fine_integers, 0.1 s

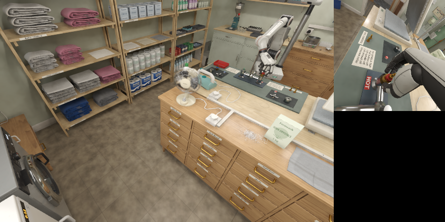R 575 -102 985, -2 0 -100, 65 76 -1, 34, tips 21 39 176, 34 94 178, 9 94 178, -14 58 86, -31 57 77. Base. Camera 2167 -426 1662, -69 -29 -66, -40 91 2
57479,-10227,98516,-10728,-29331,63,3420,2100,3880,17634,3366,9437,17821,878,9423,17777,-1417,5766,8572,-3089,5693,7679,0,0,0

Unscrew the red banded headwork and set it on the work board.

57410,-10180,98651,-15690,-27225,44,3450,2124,3850,17637,3363,9428,17824,876,9390,17772,-1427,5776,8775,-2999,5571,8345,-5,-8,-1
